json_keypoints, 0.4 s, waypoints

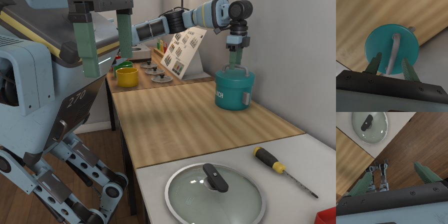R 402 -331 348, 0 0 -100, 0 -100 0, 110. L 600 350 176, 0 1 -100, 37 93 1, 52. Base. Camera 593 -690 438, -24 87 -43, 97 26 -2
{"right": {"points": [401.7, -330.8, 468.1, 401.7, -265.6, 348.2, 401.6, -395.6, 347.9]}, "left": {"points": [599.9, 348.5, 295.5, 613.2, 383.3, 175.9, 586.8, 316.2, 175.2]}, "base": [0.0, 0.0, 0.000]}

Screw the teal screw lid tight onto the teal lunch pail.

{"right": {"points": [401.7, -330.9, 468.0, 401.8, -265.6, 348.1, 401.6, -395.6, 347.8]}, "left": {"points": [602.7, 343.9, 309.3, 605.5, 381.0, 189.7, 599.4, 309.1, 189.0]}}
